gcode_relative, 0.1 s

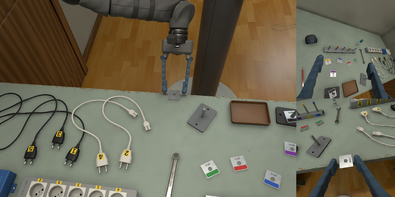R 408 -73 798, 74 16 -65, 22 -98 0, 49. L 475 363 1058, 73 -34 -59, -12 -92 37, 124. Camera 861 49 1468, -49 -24 -84, -34 94 -7

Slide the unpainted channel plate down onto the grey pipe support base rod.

T1 G91 G1 X-0.3 Y0.2 Z-0.6
